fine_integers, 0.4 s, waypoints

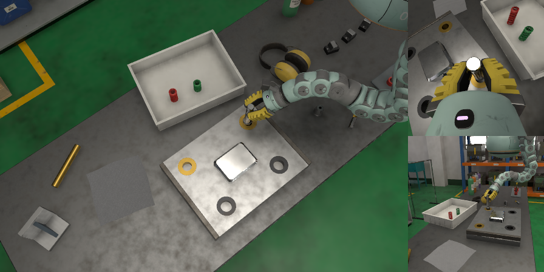R 255 -338 90, 24 -76 -60, -96 -29 -1, 18. Camera 785 -397 1159, -37 -7 -93, -13 99 -2
25459,-33822,9036,19408,-14416,9857,1760

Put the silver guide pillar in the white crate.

22846,-37491,11654,18773,-14909,9603,536
